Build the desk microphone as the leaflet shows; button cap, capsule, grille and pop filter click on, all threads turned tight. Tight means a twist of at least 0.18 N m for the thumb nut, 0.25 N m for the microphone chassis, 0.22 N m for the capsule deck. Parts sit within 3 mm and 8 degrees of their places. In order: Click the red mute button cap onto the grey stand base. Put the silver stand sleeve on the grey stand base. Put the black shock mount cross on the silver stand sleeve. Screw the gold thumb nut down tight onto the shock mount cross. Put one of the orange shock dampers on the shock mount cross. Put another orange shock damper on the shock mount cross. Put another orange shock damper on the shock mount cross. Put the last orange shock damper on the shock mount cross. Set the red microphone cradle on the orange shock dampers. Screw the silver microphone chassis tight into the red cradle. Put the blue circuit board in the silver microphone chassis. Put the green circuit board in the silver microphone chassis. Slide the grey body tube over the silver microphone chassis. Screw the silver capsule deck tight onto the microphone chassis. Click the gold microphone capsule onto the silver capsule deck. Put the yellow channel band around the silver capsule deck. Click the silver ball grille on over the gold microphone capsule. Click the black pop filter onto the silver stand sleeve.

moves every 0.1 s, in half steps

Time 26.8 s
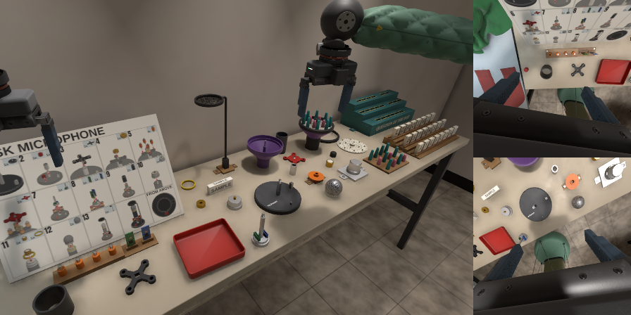C532 R557569418500600500595500531110e680532395 L409570350500600500595500532110e381547231

R502498498 L502496498
R506504504 L502504494
R511512513 L499516488498498500460e490528507
R522534535 L490544475496494498460
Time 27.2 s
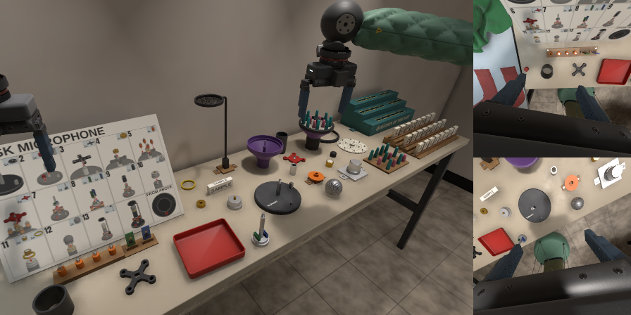C532 R558571420500600500595500532110e681533395 L408573348500600499595500533078e381550230

R536560562 L477580457494490498460
R547580581e523556513 L471604444492488496475
R551588589e523554511 L470616438490486497500
R553588589e517552511 L470616436490486497500
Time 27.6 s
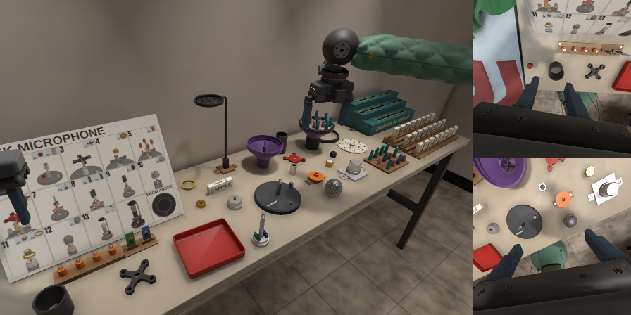C532 R567589438500600499595500532110e686543397 L402596337503600493591500541045e378568221

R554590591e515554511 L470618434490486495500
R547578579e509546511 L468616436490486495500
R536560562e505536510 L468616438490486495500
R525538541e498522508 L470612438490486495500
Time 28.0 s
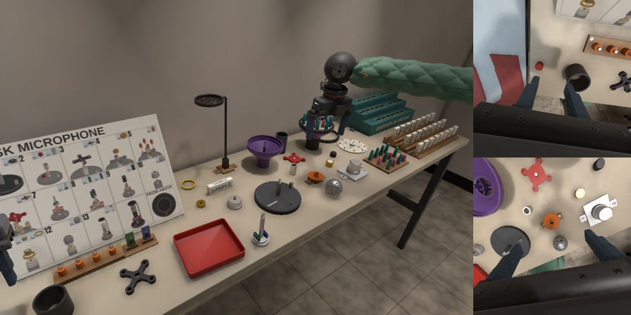C532 R576605454500600499595500531110e690552398 L395622323509599487586499551045e380590209

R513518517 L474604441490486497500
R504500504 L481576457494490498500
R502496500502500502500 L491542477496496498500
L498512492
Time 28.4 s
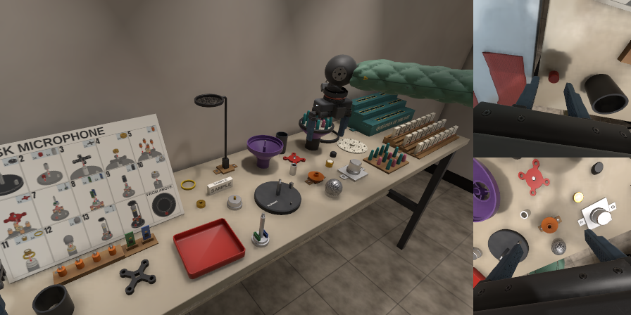C532 R577605455500600500595500531110e690553398 L391636316512598483583500556045e383602201

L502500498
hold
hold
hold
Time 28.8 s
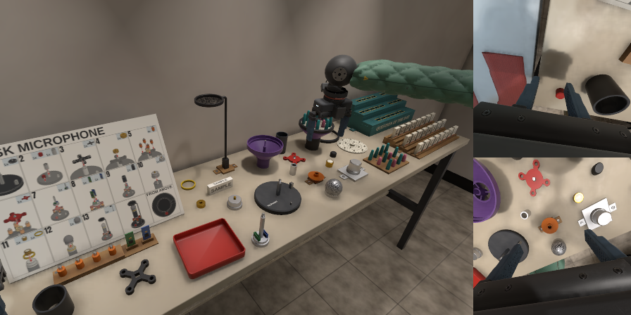C532 R577606455500600500595500532110e690553398 L391637316512598482583500555045e383602200

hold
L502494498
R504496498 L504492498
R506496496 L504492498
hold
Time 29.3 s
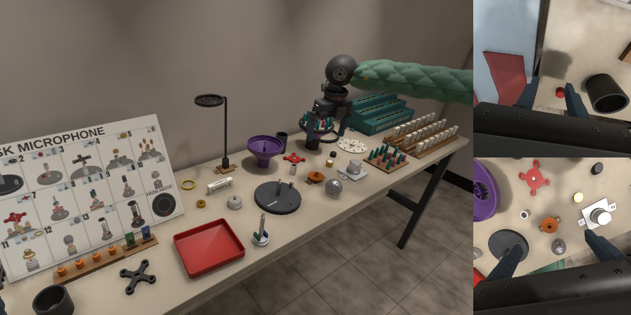C532 R577605455500600500595500532110e691553398 L391636316512598483583500555045e383602200

hold
hold
L516484493500510500500
L533472484500524500500e496480504
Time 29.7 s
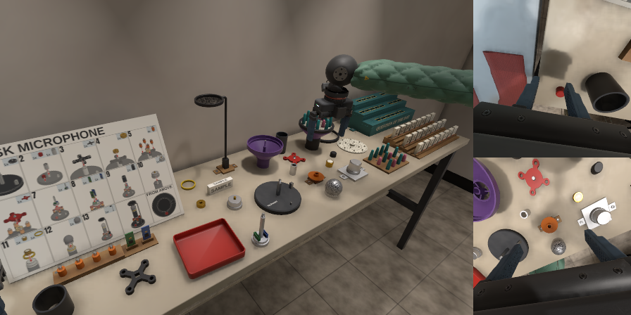C532 R577605455500600500595500531110e691553398 L392635315511598482585500553045e383602200

L555478475500540500500e498474496
L564494470500550500500e500472492
R502496500 L547512477500536500500e502480494
L523522489500516500500e500484496
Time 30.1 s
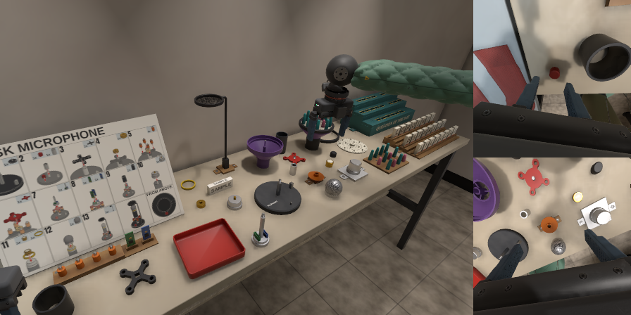C532 R577605455499600500595500531110e691553398 L403634310505598480596500527045e384599197

L506516498500504500500e496484502
L502506498
hold
hold
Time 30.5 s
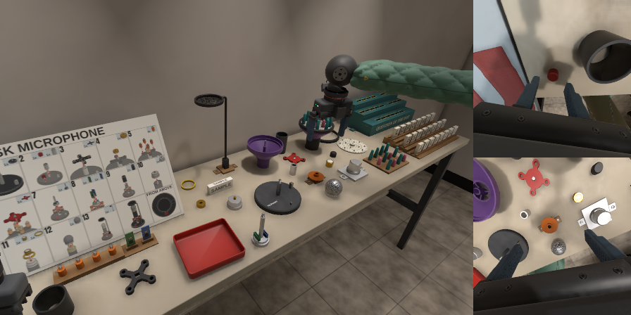C532 R577605455500600500595500531110e691554398 L403636310505598480597500525045e384598197

L504502498
L502510498
L502522500500502500500
L502532500e496486504
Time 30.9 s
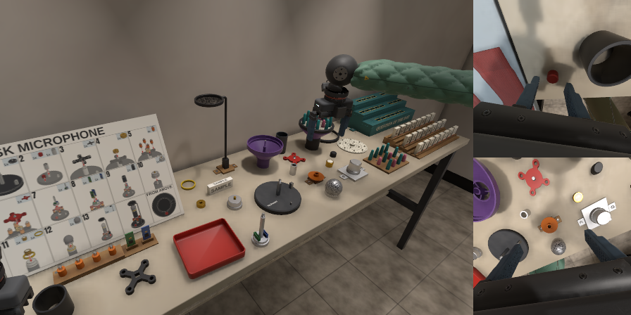C532 R577605455500600500595500531110e691554398 L404639310505598480597500524045e384598196

L502530498
L502522498
hold
L502500500
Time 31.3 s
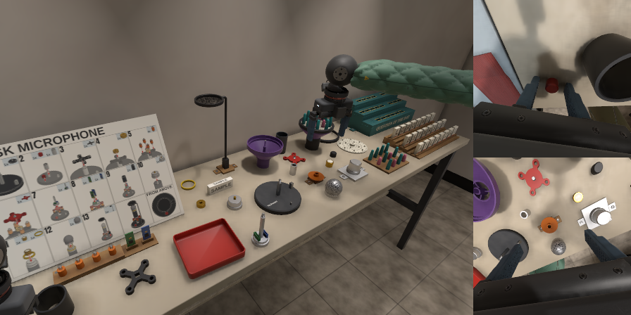C532 R577605455500600500595500531110e691553398 L404645310505598479597500524045e384597196

hold
L502496498502500500460
L502496498502500500460
L502496498500500500460
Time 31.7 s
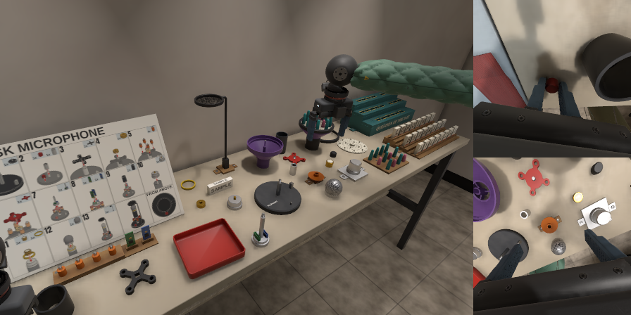C532 R577605455500600500595500531110e691553398 L404645310505598480597500524021e385597195

L502496500500500500476
hold
hold
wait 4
L502486498
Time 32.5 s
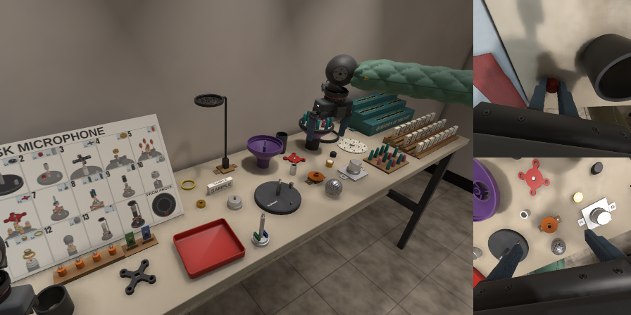C532 R577605455500600500595500531110e691553398 L404644310505598480597500524020e384597196

L504470500
L508440504
L517412509
L546398529498498500500
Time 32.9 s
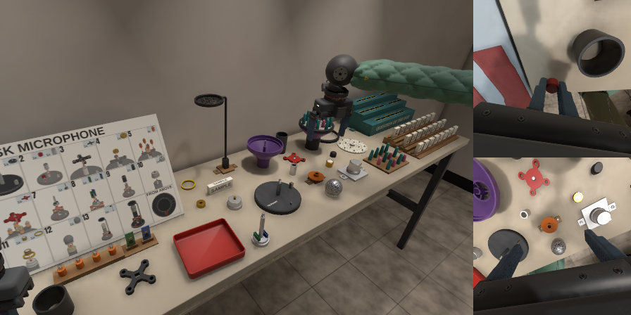C532 R577605455500600500595500531110e691553398 L406630311505598481597500524020e384595198

L577402551498496500500
L600426570500494500500
L611458575500494500500e475420622
L619480579500494498500
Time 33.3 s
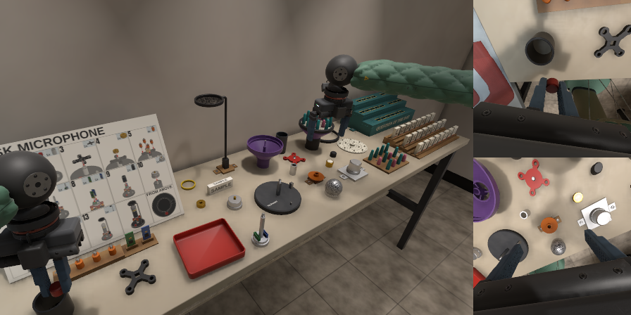C532 R577605455500600500595500531110e691553398 L427618327505598480596501528020e377582219

L619490579
L619498579502494498500
L617500579502494500500e507426648
L619498581502494500500e517426655
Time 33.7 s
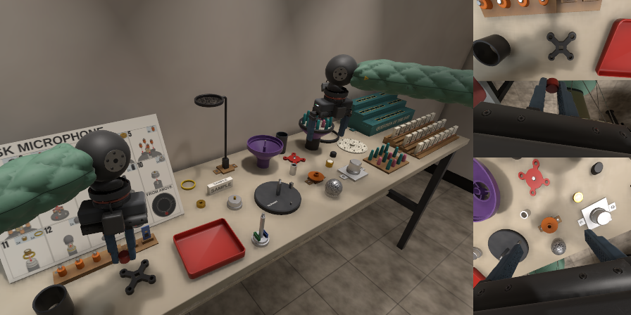C532 R577605455500600500595500532110e691553398 L451617344506598480595501531020e376565247

L621498581500494498500e528432659
L619500579500494498500e535444654
L617500579502494500500e545452654
L617498581502494500500e555456653
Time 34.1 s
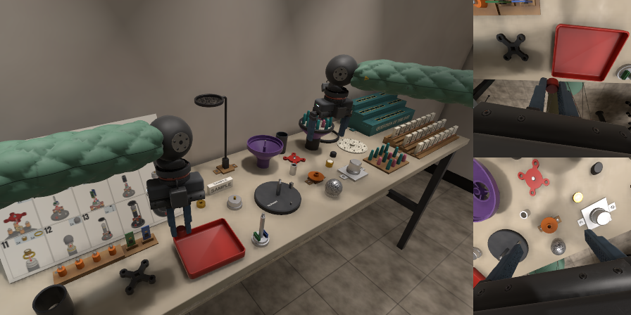C532 R577605455500600500595500531110e691553398 L473617359507598480594501535020e383552279

L615498579502494498500e563464644
L615498579502494498500e569468638
L617498581502494498500e576476638
L617498581502494500500e582484633
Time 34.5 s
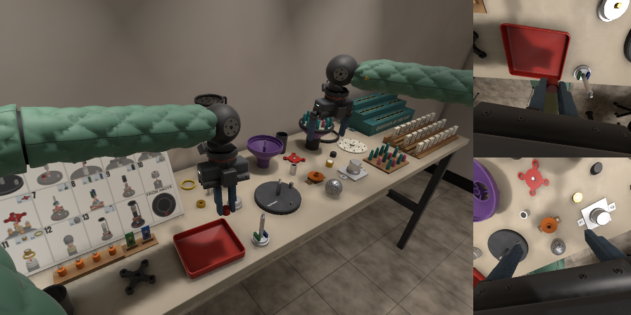C532 R577605455499600500595500531110e691553398 L501617379508598480592500539020e397544308

L617500581502494500500e588488627
L615500581e593492621
L613500579502496498500e597498610
L617508581502494498500e603508610
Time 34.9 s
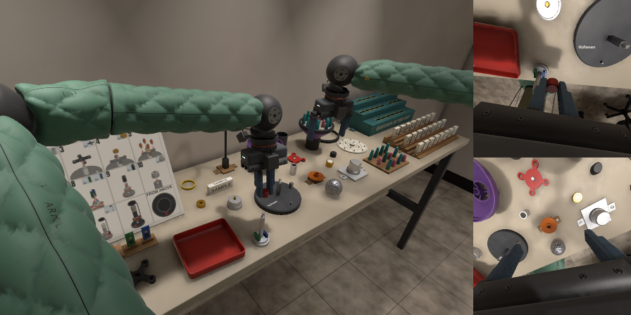C532 R578606455499600500595501531110e691553398 L526617396509598481591500543020e417540333

L611522579502494500500e602516602
L598550570502494500500e596532594
L580574557e579548579
L550574537e552552557
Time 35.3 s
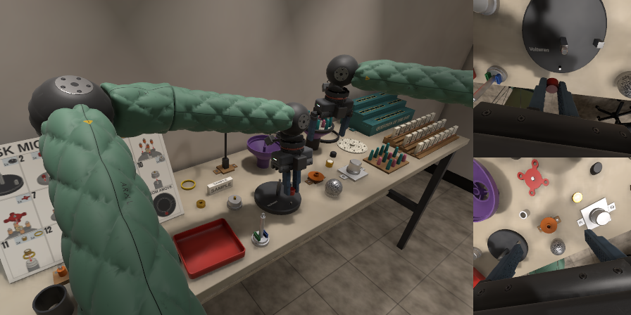C532 R578606455499600500595501532110e691553398 L546629410509598481589501545020e437544352

L519552517504498498500e524540531
L502528504
hold
hold
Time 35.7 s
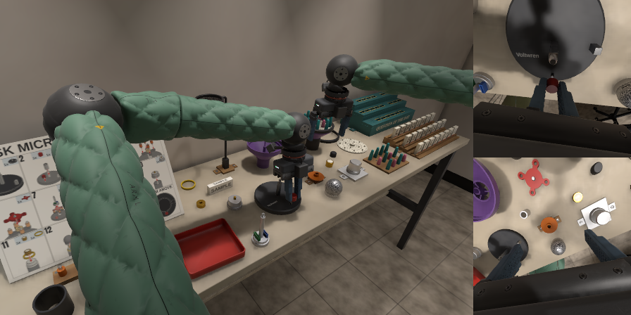C532 R577605455499600500595500532110e691553398 L547635412510598482589499546020e439548355

hold
hold
hold
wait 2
L498498498
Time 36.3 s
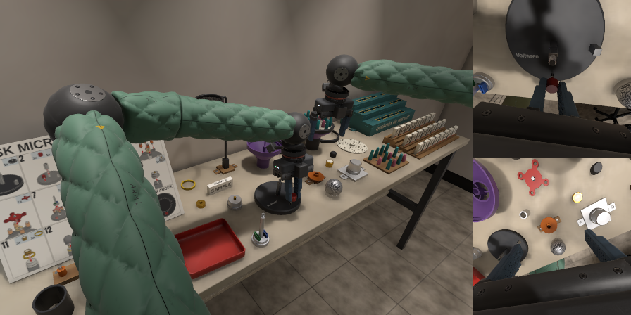C532 R578605455499600500595501531110e691553398 L547635412510598482589499546020e439548355

L496498496
L496498496
hold
hold
L498500498
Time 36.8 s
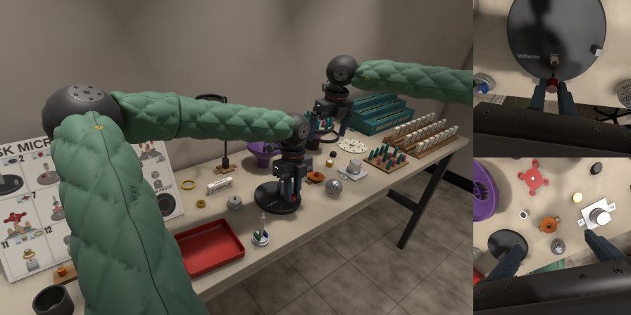C532 R577605455499600500595501531110e691553398 L547635412510598482589499546020e439548355

L498504500
L498510500
L500516498
L500518498
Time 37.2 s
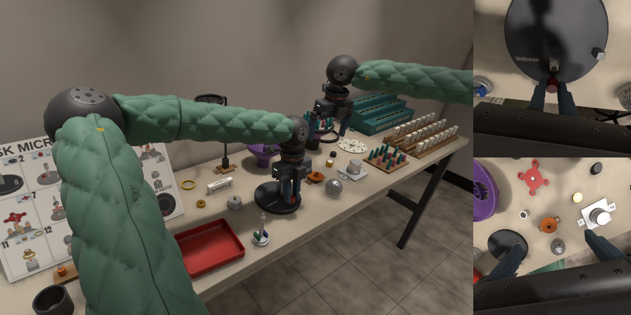C532 R578605455499600500595501531110e691553398 L546638412510598482589499546020e439550355

L500516498
hold
L498502498
L498498498500500500500
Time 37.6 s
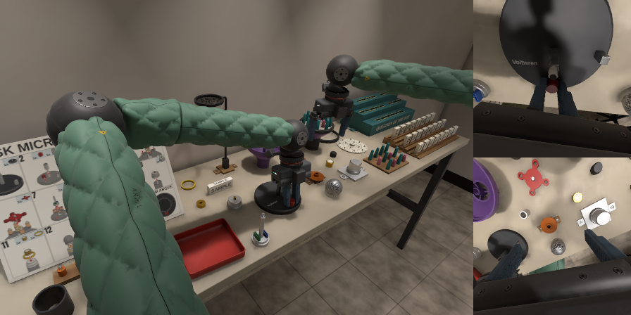C532 R578605455499600500595501531110e691553398 L547640412510598482589499546020e439551356

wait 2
L500502496
L500506496
L500512496
L498518498
L498520498e509516509
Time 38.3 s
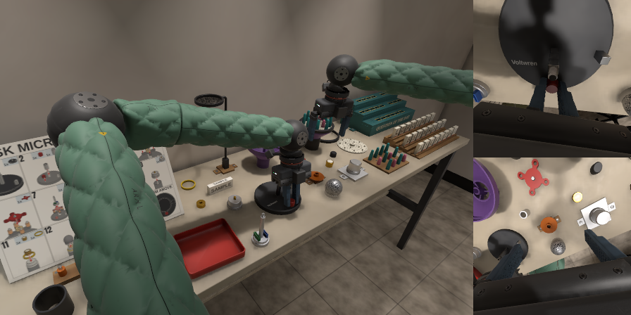C532 R578605455499600500595501531110e691553398 L547640412510598482589499546020e439552356

hold
hold
L498518496
L498510496
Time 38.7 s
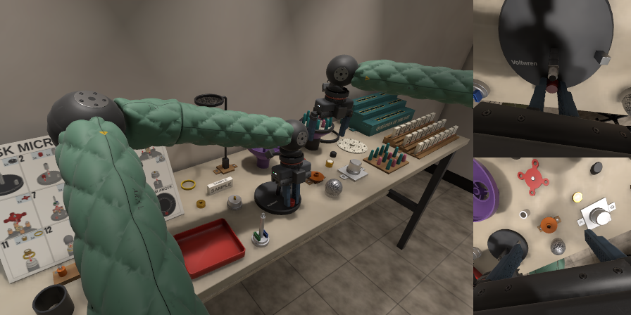C532 R578606455499600500595501532110e691553398 L547640412510598482589499546020e439551356

L498502496
L498498496
hold
hold
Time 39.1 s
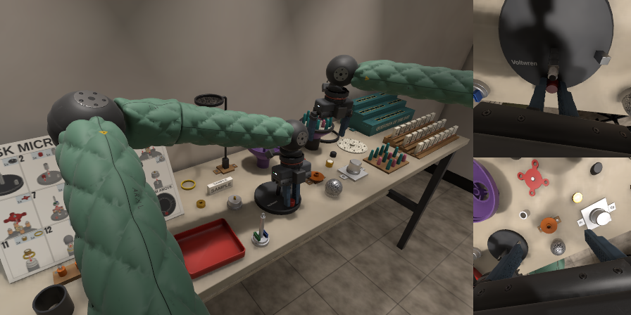C532 R578606455499600500595501531110e691553398 L547640412510598482589499546020e439551356

L498498496500500500509
hold
L498496496
L498492496500500500509
L498490496
L498488496500500500509
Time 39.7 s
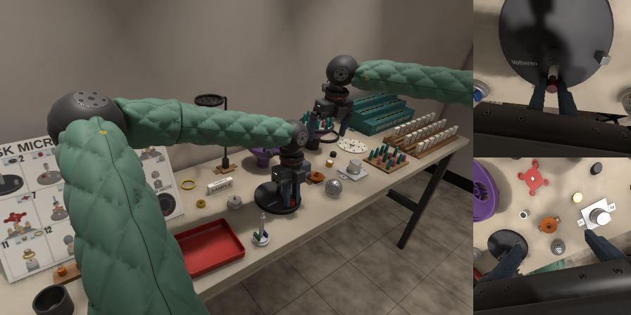C532 R578606455499600500595501531110e691553398 L547640412510598482589500546021e439551356

hold
L498488498500500500509
hold
hold
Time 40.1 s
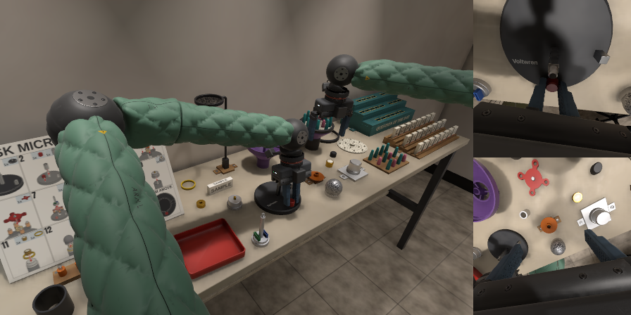C532 R578605455499600500595501531110e691553398 L546640412510598482589500546022e439551355

L500494498500500500511
hold
R498498498 L500496498
R490508499502496500500 L498488498
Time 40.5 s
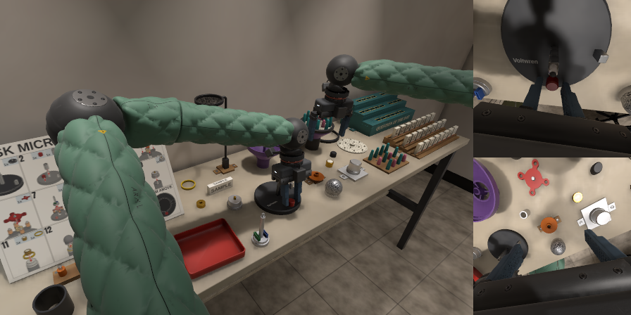C532 R577605455499600500595501532110e691553398 L547639412510598482589500546033e439551355

R478522501506492502460 L496472496
R452550505512484503460 L487440489502500500500e491476487
R430576510518476507460 L471416478504500502500e480458471
R419592511521470509460 L437408456506500504500e449454445
